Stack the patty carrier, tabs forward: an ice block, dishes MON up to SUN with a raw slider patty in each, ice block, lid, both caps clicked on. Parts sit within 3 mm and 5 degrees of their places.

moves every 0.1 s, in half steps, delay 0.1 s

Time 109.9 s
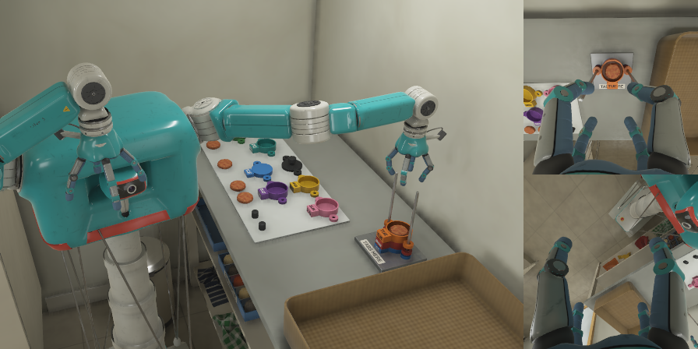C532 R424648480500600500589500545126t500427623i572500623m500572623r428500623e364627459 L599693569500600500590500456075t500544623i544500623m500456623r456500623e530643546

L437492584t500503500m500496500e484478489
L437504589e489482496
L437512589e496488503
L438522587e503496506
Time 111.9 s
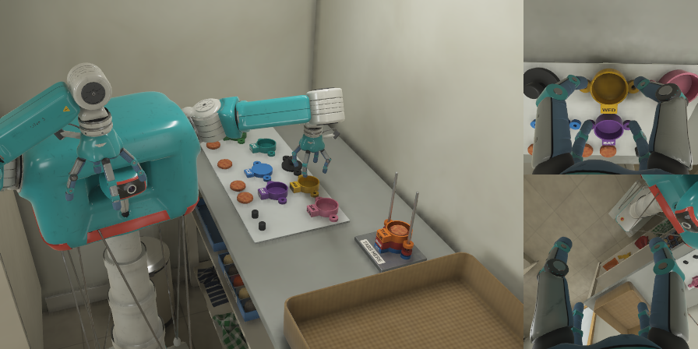C532 R424648480500600500589500545126t500427623i572500623m500572623r428500623e364627459 L544739646500600500591500459085t500549623i549500623m500451623r451500623e545652582

hold
hold
hold
L498522499500502500500
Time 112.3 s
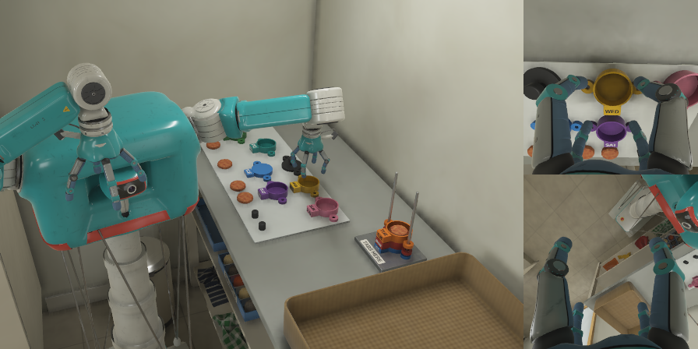C532 R424648480500600500589500545126t500427623i572500623m500572623r428500623e364627459 L544740646500600500591500459085t500549623i549500623m500451623r451500623e545652583

L497546496500504500500
L498558499501504498500
L498558499
L498544499
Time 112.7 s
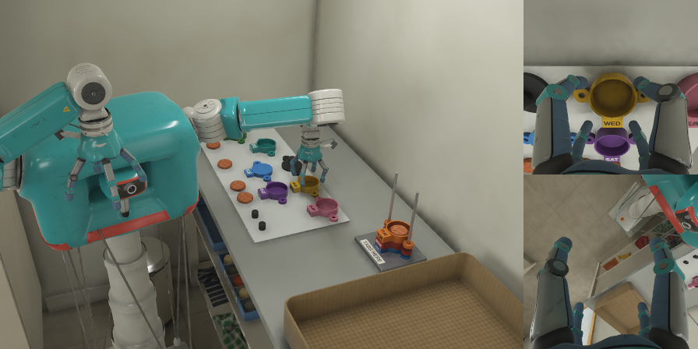C532 R424648480500600500589500545126t500427623i572500623m500572623r428500623e364627459 L544752646500600500590500457085t500549623i549500623m500451623r451500623e546656587

L500524500
L499508502
hold
hold
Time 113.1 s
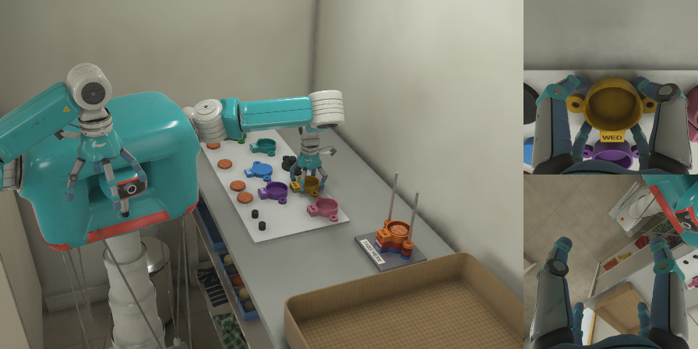C532 R424648480500600500589500545126t500427623i572500623m500572623r428500623e364627459 L544755646500600501590500457085t500549623i549500623m500451623r451500623e546657588

L500498500t500495500i495500500m500504500r504500500
Lt500487500i488500500m500512500r512500500
Li488500500m500512500r512500500
Lt500499500i497500500m500503500r503500500
Lt500493499i488500498m500513498r513500498
Lt500484496i476500494m500525494r525500494
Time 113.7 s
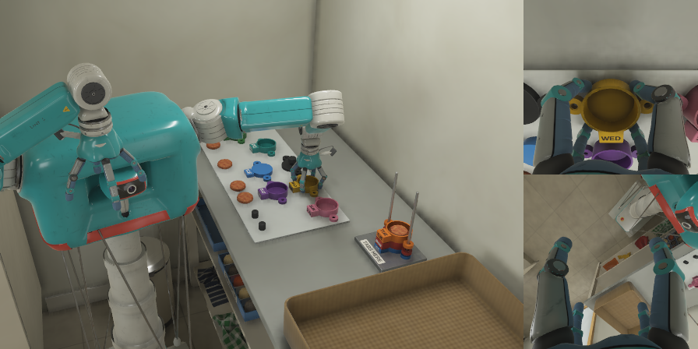C532 R424648480500600500589500545126t500427623i572500623m500572623r428500623e364627459 L544755646500600501590500457072t500542623i542500623m500457623r457500623e546657588

Lt500479494i470500491m500531491r531500491
L499498502
hold
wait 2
L500472500
